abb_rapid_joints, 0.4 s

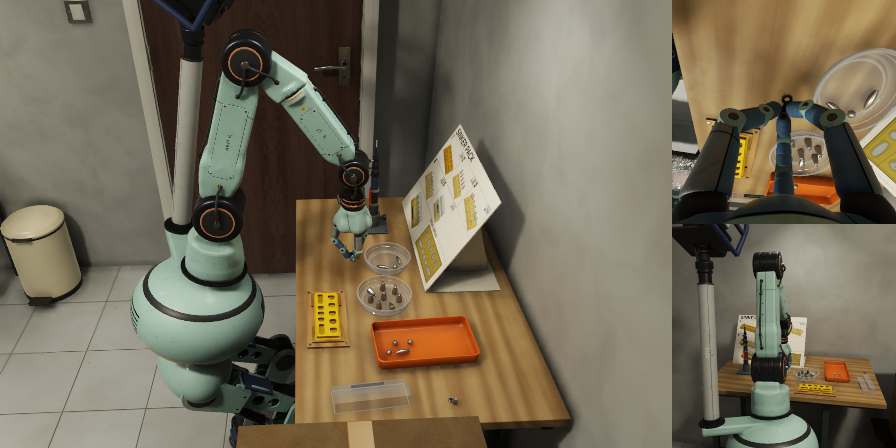R joints 18 -2 137 7 35 9, 270 -92 58, 0 0 -100, 84 -54 0, 7, tips 0 -12 146, 10 6 146, -10 5 145. Torso joints 161. Base. Camera -214 -1216 987, 30 77 -56, 93 -36 0
MoveAbsJ [18.4,-2.3,136.9,6.6,34.9,9.2], vmax, fine, tool0;
g_MoveTo 6.9;
Set_thumb [0.0,-12.0,146.2];
Set_index [10.0,5.6,145.7];
Set_middle [-9.5,5.2,145.4];
Set_torso [160.8];
Set_base [0.0,0.0,0.0];

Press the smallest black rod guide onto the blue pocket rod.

MoveAbsJ [12.3,-9.0,129.9,3.5,48.0,1.7], vmax, fine, tool0;
g_MoveTo 0.0;
Set_thumb [0.0,-3.5,142.0];
Set_index [-0.7,-0.8,139.1];
Set_middle [0.7,-0.8,139.0];
Set_base [-0.1,0.0,0.0];
